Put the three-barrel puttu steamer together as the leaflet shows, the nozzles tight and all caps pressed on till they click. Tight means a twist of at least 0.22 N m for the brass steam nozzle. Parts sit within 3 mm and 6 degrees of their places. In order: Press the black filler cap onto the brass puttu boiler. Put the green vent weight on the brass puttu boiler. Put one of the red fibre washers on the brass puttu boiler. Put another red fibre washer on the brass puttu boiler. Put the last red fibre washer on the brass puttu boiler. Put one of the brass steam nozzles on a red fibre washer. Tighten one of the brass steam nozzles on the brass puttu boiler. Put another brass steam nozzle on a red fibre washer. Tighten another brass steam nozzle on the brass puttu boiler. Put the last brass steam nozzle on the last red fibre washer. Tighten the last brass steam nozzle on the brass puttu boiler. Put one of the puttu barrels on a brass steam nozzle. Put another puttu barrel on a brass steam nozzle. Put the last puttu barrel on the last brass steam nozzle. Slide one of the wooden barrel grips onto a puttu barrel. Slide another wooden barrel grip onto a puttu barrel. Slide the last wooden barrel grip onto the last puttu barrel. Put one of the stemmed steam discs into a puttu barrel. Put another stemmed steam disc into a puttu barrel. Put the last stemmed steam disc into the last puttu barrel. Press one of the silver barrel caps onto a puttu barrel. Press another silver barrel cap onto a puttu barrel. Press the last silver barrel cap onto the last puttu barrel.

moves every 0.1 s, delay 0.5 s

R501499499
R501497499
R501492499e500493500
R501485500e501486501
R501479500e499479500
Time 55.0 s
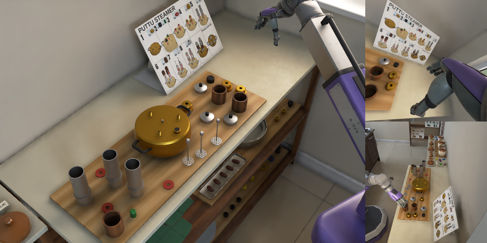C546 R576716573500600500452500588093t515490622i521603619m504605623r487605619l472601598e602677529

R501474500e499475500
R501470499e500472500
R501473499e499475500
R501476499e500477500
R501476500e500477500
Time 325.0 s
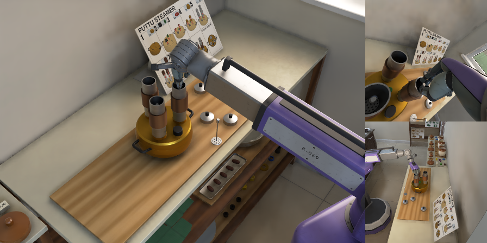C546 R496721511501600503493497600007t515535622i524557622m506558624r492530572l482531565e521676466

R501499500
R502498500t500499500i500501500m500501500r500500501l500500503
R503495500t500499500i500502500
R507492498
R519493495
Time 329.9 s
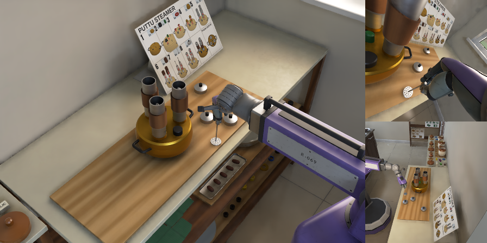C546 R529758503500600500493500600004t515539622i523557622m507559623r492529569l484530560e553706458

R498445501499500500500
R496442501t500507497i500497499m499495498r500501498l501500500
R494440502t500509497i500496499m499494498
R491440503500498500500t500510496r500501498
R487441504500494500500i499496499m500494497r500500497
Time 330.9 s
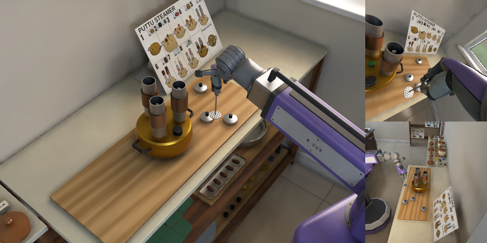C546 R526721504500600500492500600003t515539621i524556622m506558623r492529565l483531557e550677460

R449477513500483501500r500501500l500500503
R447487513500484501500r500501500
R447495512500485501500m500495498l501500503
R451499511500486501500
R455501511500487501500
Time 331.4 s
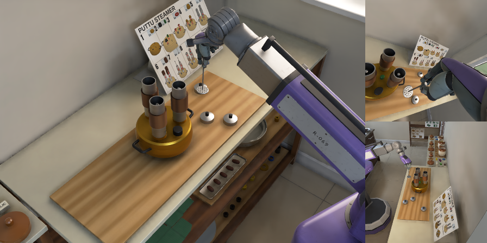C546 R513696507501600500470501595003t515538622i523556621m506558623r492528565l483531557e542655465

R461501510501490501500
R468502508501494501500
R476504505500497501500
R484506503
R492506502t499504499i500501500m499496499r500500499
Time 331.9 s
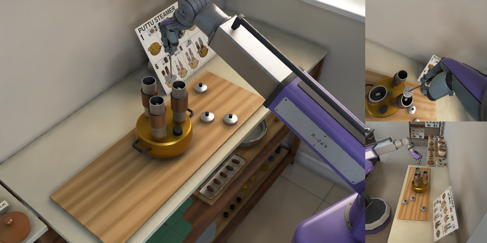C546 R488690513501600499446501584003t515538622i524556621m507558623r492530566l483531559e523648476

R498505501r499500501l500500503
R501503500
Ri500499500r499500501
hold
hold
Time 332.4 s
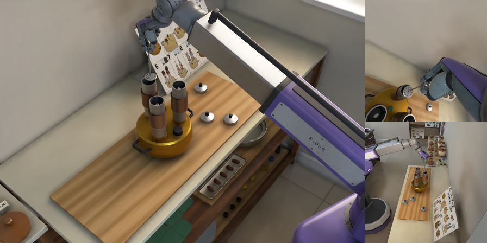C546 R471692516501600499437501578004t515538622i524556621m507558623r492530567l483531559e510650482

Rr500500501l501500502
Rt499503499m500497498l501500503
Rt500502499m500498499r500500502
Ri500501500l501501503
Rr500500501l500501503
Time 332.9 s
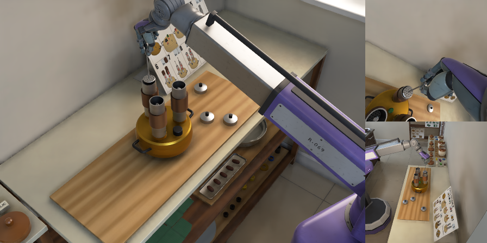C546 R471694516500600499438501578004t515538622i524557622m506558623r492530569l482531561e510651482

Rt500505499i499499500m500496499
R501501499r500500498l501500500
R500503499t500505498i499497499m500496498r500500497l501500499
R500505500i500498499l501500498
R501506500t499504499i500499500r500500497
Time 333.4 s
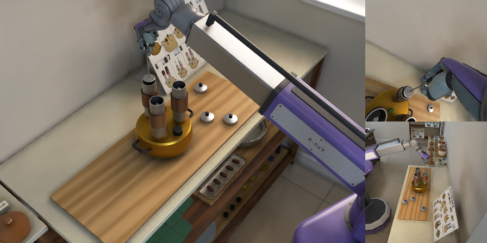C546 R471694516500600499438501578005t515538622i524557622m506558623r492530572l483531564e510651482

R502509499t499506498i500498500m500496498l501500500
R502514499501500501500t500507498m500495498r500500497l501500499
R502522498i499497499r500499496l501500498
R502529498t500506498i499498499m500496498l501500498
R502534498501500500500t499504499i500499500
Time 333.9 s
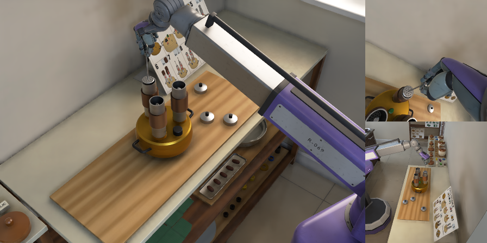C546 R470695516500600500438500578004t515538622i524556621m506558623r492530571l483531563e509652482

R502534499t499505498i500499500r499500499l501500501
R502533499t500507498i500497500m500495498
R502530500t500508497i499497499r500501498l501500500
R501522500500500501500t500505498i499498499m500496498
R502513500t499503499i499500500m500496499r500500499l501500501
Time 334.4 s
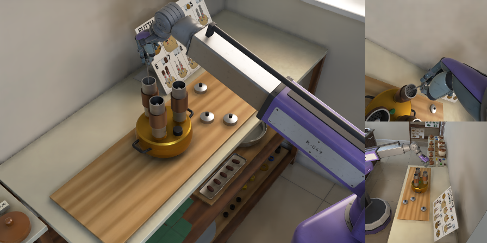C546 R471706516500600500438499578004t515539622i523556621m506558623r492529568l483531560e510664481

R502505499i500499500r499500500l501500502
Rt500507498i500497500m500494498
Rt500507497r500500498l501500500
Rt500506498i500499500m500496498
Rt499504498r500500499l501500501
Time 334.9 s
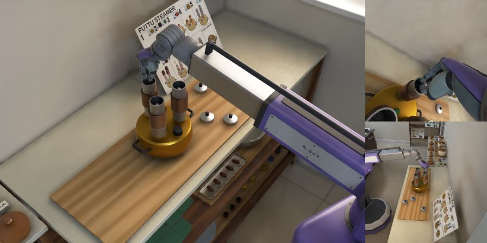C546 R471721516499600501437499578004t515539622i524556621m506558623r492530567l483531560e511676480

R501498500t500502499m500498499l500500501
Rt500501500m500499500r500500501
R501497500t500500501i500501500m500501500
R502496500t500499500
R502495500m500501500
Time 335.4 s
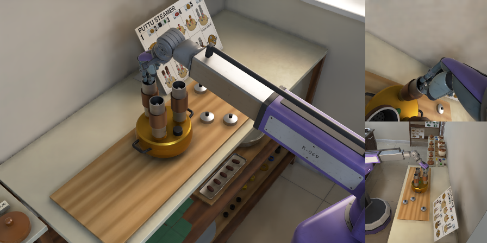C546 R471722516499600501438499578003t515538622i524556621m506558623r492529567l483531560e511676480

R502494500t500499499i500502500m500501500
Rt500496500i500506501m500504500r499500503l500500502
Rt500496500r499500504l500501505
Rm500502500r499500505l500501505
Rr500501503l500501505
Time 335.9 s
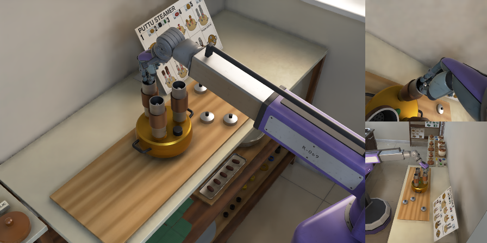C546 R471722516499600501437499578006t515537623i524557622m506559623r492529568l483530561e511676480

Rr500501503l500502504
R501497500r500501503l500501502
R502493500r500501503l500501502
R504489502t500499500i500501500m500501500l500500502
R511492512t500497500i500502500m500502500l500500503
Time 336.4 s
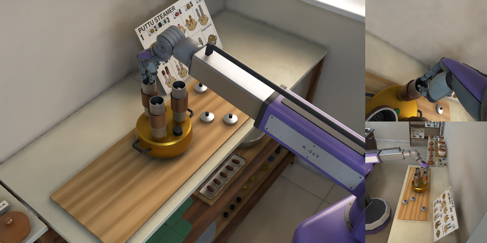C546 R471720516499600501437499578015t515533622i524563623m506563623r492529573l482531565e511675480

R519500523
R527514532
R530525536500501500500
R532532537500502500500
R532534538
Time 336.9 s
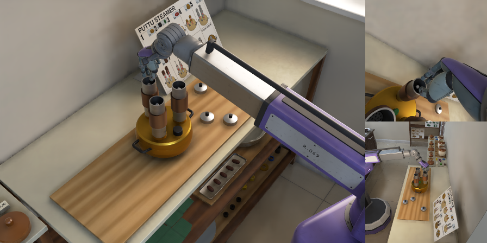C546 R471718517499600501437499578016t515532622i524563623m506563623r492531578l482532569e511673481

R531534537500502500500
R532535538500502500500
R532535537500502500500
R532534537500502500500
R531534537500502500500
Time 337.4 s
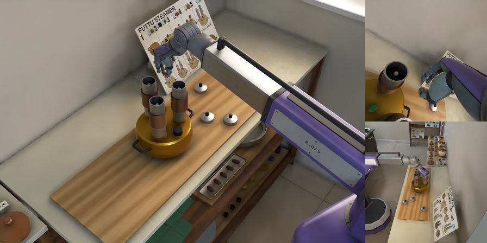C546 R484728534499600501439499579020t515530622i524565623m506565623r492531578l482532570e521680494

R531534537500502499500
R530533535501502499500
R528531532501502500500
R525528529500502500500
R523526527500502500500
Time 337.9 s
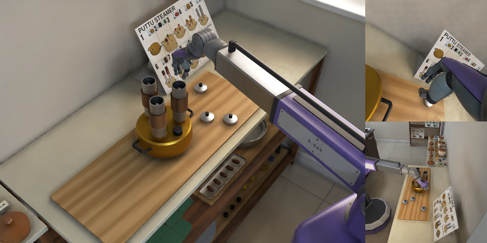C546 R499746552499600500441500581020t515530622i524565623m506565623r492531578l482532570e532695510

R519523522
R516521517
R510516511
R507514506
R503509502
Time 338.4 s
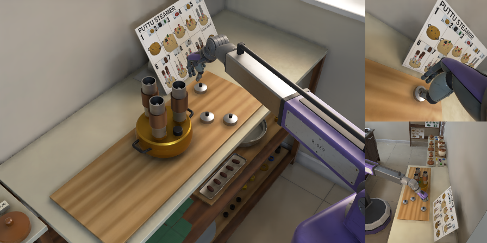C546 R512763570500600499444500583020t515530622i524565623m506565623r492531578l482532570e544711528

R501505500
hold
hold
R501499500
hold
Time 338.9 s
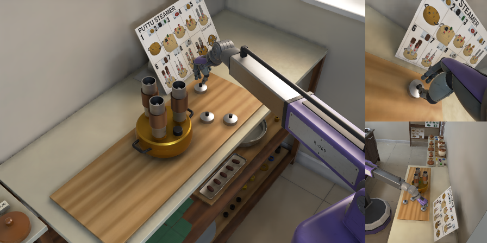C546 R517772576500600500444500583020t515530622i524565623m506565623r492531578l482532570e547719533

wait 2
R501503499
R501508499
R501511500
R501511500t500503500i500499500m500497500
R501507500t500506500i500495500m500494500
R501503499m500494500
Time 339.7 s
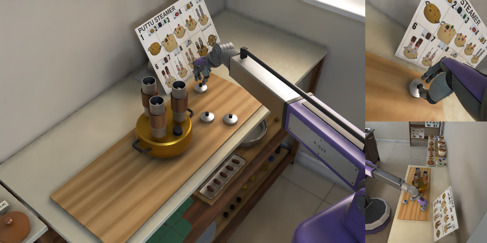C546 R517773576500600500444500583020t515530622i524565623m506565623r492531578l482532570e547720533

Rt500505500m500495500
Rt500504500i500496499
Rt501505498i499498500m500495498r500500499l501500500
Rt502512495i499496499m499492496r500499496l501500497
Rt502517492i498494498m499490495l502499496
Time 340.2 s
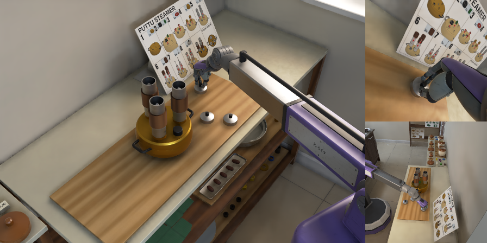C546 R517778576500600500444500583013t515533622i524562623m506561623r492531578l482532570e547724533

Rr500499496
Rt501516493i499493498m500490496r500499496l502499496
Rr500499496l501499496
Rr500499496l501499496
Rr500499496l501499496
Rr500499496l501500497
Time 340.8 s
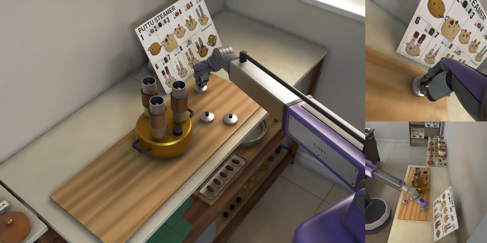C546 R517778576500600500444500583005t515537621i523558622m506558623r492530575l483531567e547724533

Rm499491496r500499496
R501498499t500515494r500499496l500501498
R501494499
R501487499
R500475499t500514494i499494498r500500497l500501499
R499463497i499495499m499492497
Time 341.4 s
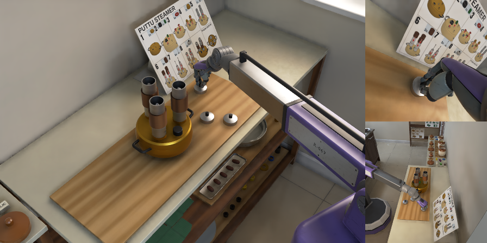C546 R517778576500600500444500583005t516537621i524557622m507557623r492528569l484530560e547724533

R496454493t500513495
R493446489t501514495r499501498
R489443484t501512495
R485445479t500511496i499496499m500493497
R481449474t500509496i499497499
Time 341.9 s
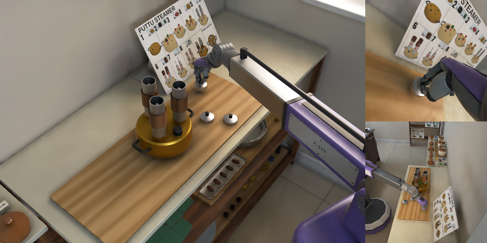C546 R517771576500600500444500583005t515537621i524557622m507558623r492528565l483531557e547720533

R477453470t500508497i499498499m500494497
R475456467m499495498
R472460464t500509497
R471464461t501514495i499495499m499492497
R469468459t501516494i499493499m500490496
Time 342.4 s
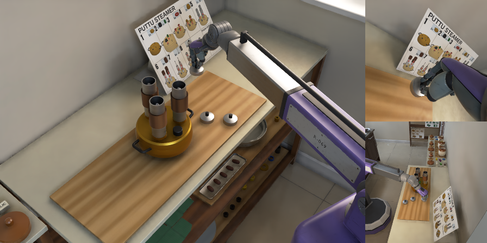C546 R511746569500600500444500583005t515537621i524557622m506558623r492528564l483531557e544698527

R469471458m500490495
R468473458i499492498m500489495
R468474457t501513495i499495498m499491496
R469476459t500510496i499497499m499493497
R472480461t500507498i499499500m499494498
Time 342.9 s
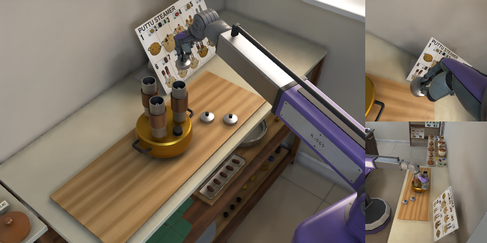C546 R498726551500600500444500583005t515538621i523558622m506558624r492528564l483531557e533681512

R474482464t500505498i499500500m500495498r500501499l501500501
R477487468m500496498r500501500l501500503
R480492473t500505498r500501501l501500504
R485499479t500508498i500498500m500495498
R491504486t501512496i500496499m500492497r500500499l501500501
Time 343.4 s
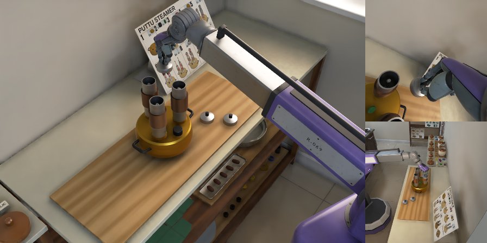C546 R482714531500600500444500583005t514537622i524556622m506558623r492528564l483531557e519670494

R497507493t501514495i499495498m500491496r500500497
R500506497t501512496i499495499l500500499
R501504499t500509497i499497499m499493497
Rt500511496i499496499m499492497
hold
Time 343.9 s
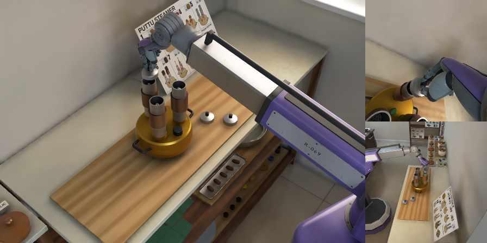C546 R472711517500600500444500583006t514537622i523557622m506558623r492529567l483531559e510666481

Rt500509497i499497499m500493497r499500498l501500500
Rt500507498i500499500m500494498
Rt500505498m500495498r500500499l501500501
Rt500504498i500501500m500496498r500500501l501500503
Rt500503499r500500502l501500504
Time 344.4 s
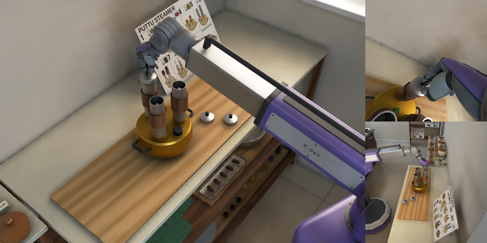C546 R471713516500600500444500583005t514537622i523556622m506558624r492529565l483531557e509668479

Rm499497498r499501504l500500505
Rt501507498i500498500m499495498
R501499500501500499500t501510497i500497499m499494498r500500499l501500501
R500500500502500498500t501509497r500500496l501500499
R500501500503500497500i499497499l501500498
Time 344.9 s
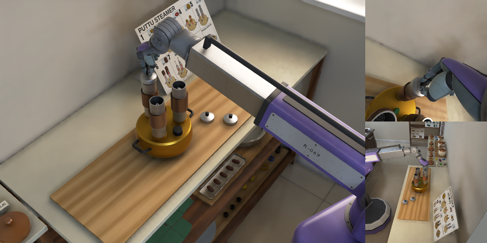C546 R471713516500600500444500583007t514536622i523558622m507558624r492529566l483531559e509668479

R501503500503500497500t501509497i499496499m500493497r500500496
R501504499t501515494i498493498m500490495
R501505499t502518493i498492498m500488495r500500497l501500499
R502506499t501517493m499490495
R502507500t501514494i499495498m499491496l501500499
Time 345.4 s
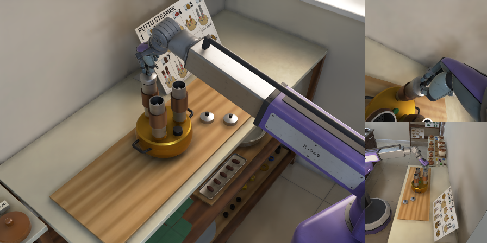C546 R470714516502600501444500583006t515537622i524557622m506558624r492530568l483531560e508668479

R502508500t501511496i500497499m499493497
R501508500t500508497i500498499m500494497r499500498
R501507499t500506498i500499500m500495498
R501509499m500495498r499500500l501500502
R501509500t500507498i499497499m500494498l501500503
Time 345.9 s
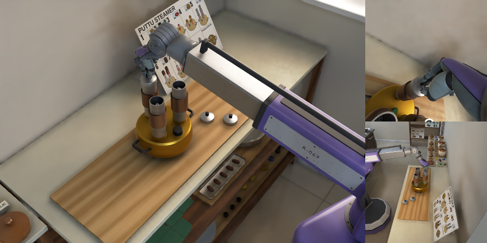C546 R470717516504600504444499583005t515537622i523556621m506557623r492529565l483531558e507671478

R501509500t502511496i499496499m500492497r500500499l501500502
Rl501500500
Rt502514495i499494498m499490496
hold
Rt502513495m499491496
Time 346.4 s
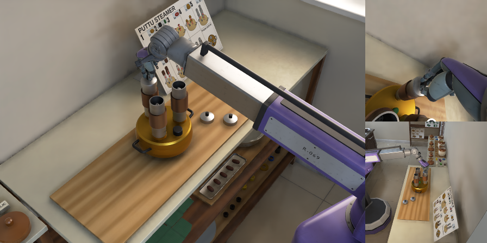C546 R471718516504600504444499583005t515537621i524557622m506558623r492529565l483531557e507673478

Rt502514495m500490496
R501507500t501507497i499498499m500495498
R501505500t500500501i500500501m499500500r499500500l500500501
R501503500t500499500m500501500r499500500l500500501
R501501500i500501500m500501500r501500500l501500500
R501499500t500498500i500501500m500501500r501500500l501500500
Rt500498500m500502500
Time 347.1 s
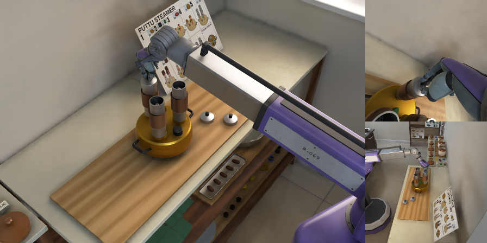C546 R471719516504600504444499583005t515537621i524557621m506558623r492529565l483531557e507673478

R501498500t500494500i500506500m500506500r499500500l500500501
Rt500492500i500510500m500510499r499501506l500499504
Rt500494501m500508500r499501507l500501508
Ri500505501m500503500r499501504l500501506
Rm500499500r499501503
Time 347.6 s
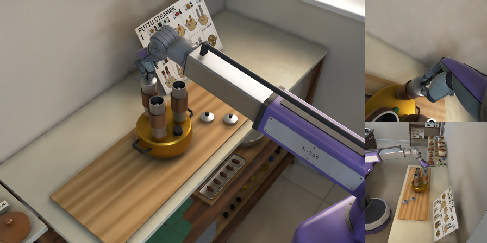C546 R470718516504600504444499583008t515536621i524558622m506560623r493529565l483531558e507673478

Rt501500500i500499500r500501503l500501502
R502494500r500501503l500501502
R503489501t501502500i500497500m500499500r500501505l500501506
R510489509t500503499i500499500r500500503
R520494518t501511496i499496499m500495498r500499499l500500502
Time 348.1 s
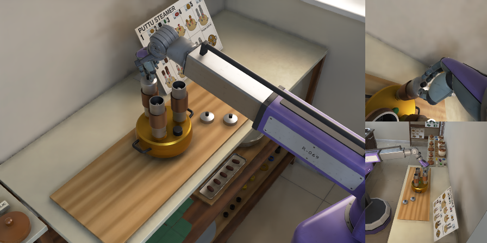C546 R470718516504600504444499583025t514528622i524569623m506568623r491530572l482531564e507673478

R531504528500500501500t500501500i500499500m500498500r500500501l500500502
R539512532t500505499i499497500m500497499r500500499l501500500
R544518531499500501500t501511496i499493499m500494498r500499496l501500497
R547521527499500501500t500497501i500501500m500501501r499500500l500501501
R550524520499500501500t499492503r500500501
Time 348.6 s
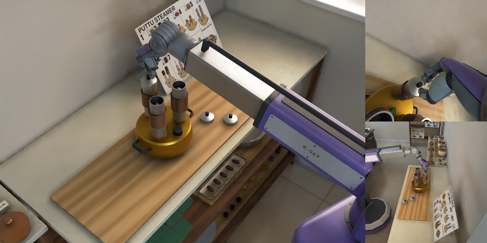C546 R472715518504600504444499583021t515530621i524566623m506567623r492531578l482532569e508670479

R551527512t499490503r500501502l500501502
R550532504499501501500l500500501
R546535499
R541541496499500501500
R534544495
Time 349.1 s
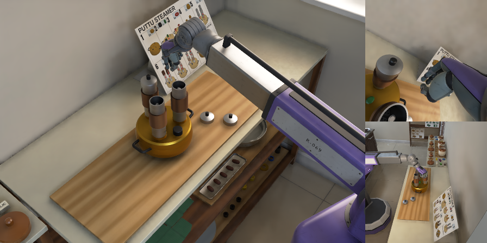C546 R492723533502600502444499583010t516537620i523562622m506562622r491531577l482532569e524676491

R527546495499500501500
R521545495
R515543496
R510540497
R507535499
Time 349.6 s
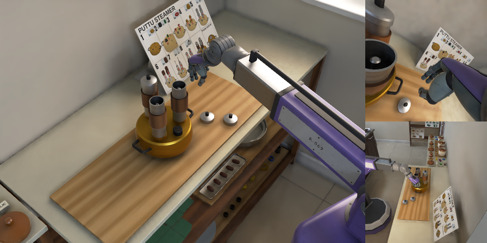C546 R515743534500600501444500583020t515530622i524565623m506565623r491532578l481532570e548694492

R505528499
R503521499
R501515499
R501510500
R501505500
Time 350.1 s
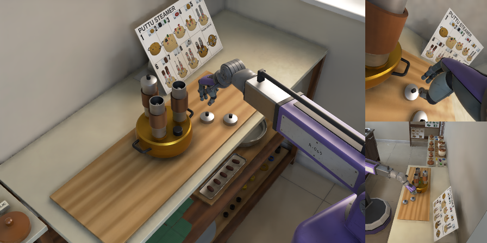C546 R522764533500600500444500583020t515530622i524565623m506565623r491532578l481532570e554712491

hold
hold
hold
hold
hold
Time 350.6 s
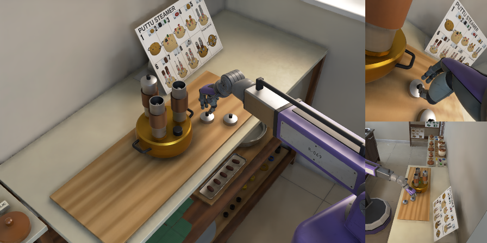C546 R522772533500600500444500583020t515530622i524565623m506565623r491532578l481532570e555718491

R501504500
R501509500
R501512500
R501512500t500501500m500498500
R501508500t500505500i500497500m500495500
Rm500495500
R501500499i500496500m500495500
Rt500503501i500496500m500496500
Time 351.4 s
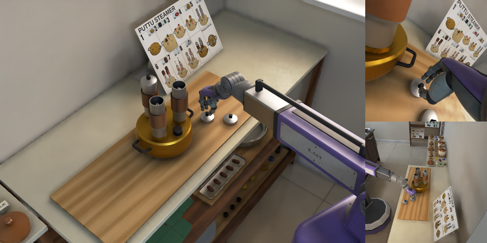C546 R522775533500600500444500583020t515530622i524565623m506565623r491532578l481532570e554721491

Rt500503500m500499499
Rt500499500i500496499m500500499
Rt501506497i500498499m500495498r500499499l501500500
Rt501512495i499496499m500491497r500499496l501499497
Rt502517493i499494498m500489496l502499496
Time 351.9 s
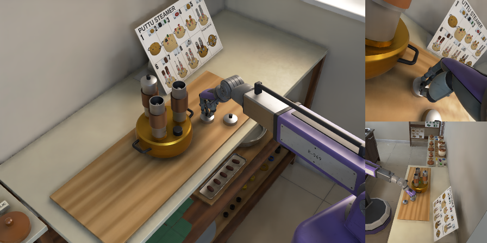C546 R522778533500600500444500583010t515535622i524561623m506559623r491532578l481532570e554723491

Rr500499496
Ri499494498m499491496r500499496l502500496
Rt500510496i499497499m499494497r500499496l501500496
Rr500499496l501499496
Rt500509497r500499496l501499496
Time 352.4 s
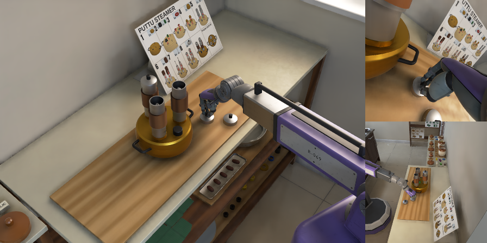C546 R522778533500600500444500583006t516537621i523558622m506558623r492531576l482531567e554723491

R501498500m500494498r500499496l501500496
R501493500r500499496
R501486500r500499496
R501475499r500500496l500500498
R501462499
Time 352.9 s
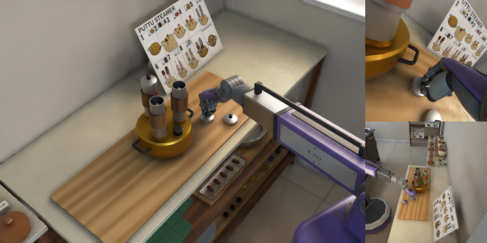C546 R522778533500600500444500583005t516537621i523558622m506557623r492529570l483530561e554723491

R501451499
R500442499t499510496r500500497
R498439498t499511496i499495499m500493497
R497438496t500513495m500492496r500501498
R496438495t500515494i499494498m499491495
